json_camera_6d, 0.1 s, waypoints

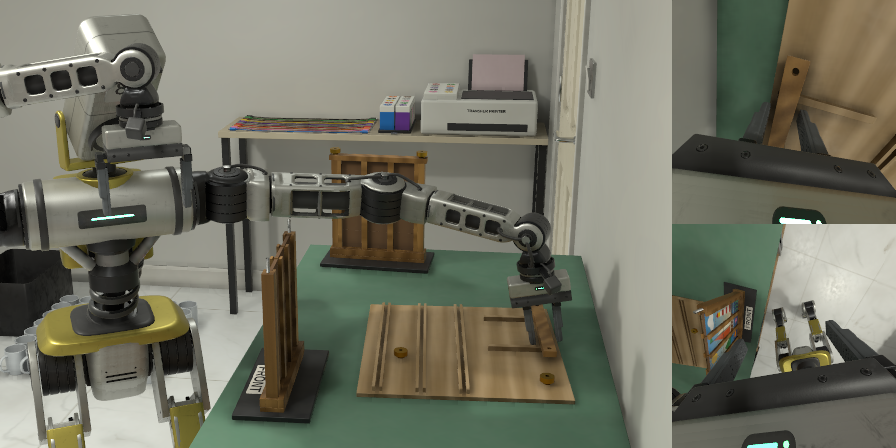R -288 -32 1405, 1 95 30, -94 12 -32, 110. L 398 212 1747, 19 94 27, -98 15 15, 38. Base. Camera 762, -1 -95 -30
{"right": {"position": [-0.288, -0.032, 1.405], "rotation": [0.344, 0.277, -0.897, -0.939, 0.116, -0.324], "gripper": 0.110}, "left": {"position": [0.398, 0.212, 1.747], "rotation": [-0.100, 0.296, -0.950, -0.978, 0.149, 0.149], "gripper": 0.038}, "base": [0.000, 0.000, 0.000]}

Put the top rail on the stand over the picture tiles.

{"right": {"position": [-0.288, -0.032, 1.405], "rotation": [0.344, 0.277, -0.897, -0.939, 0.116, -0.324], "gripper": 0.110}, "left": {"position": [0.398, 0.211, 1.746], "rotation": [-0.099, 0.297, -0.950, -0.978, 0.149, 0.149], "gripper": 0.000}, "base": [0.000, 0.000, 0.000]}
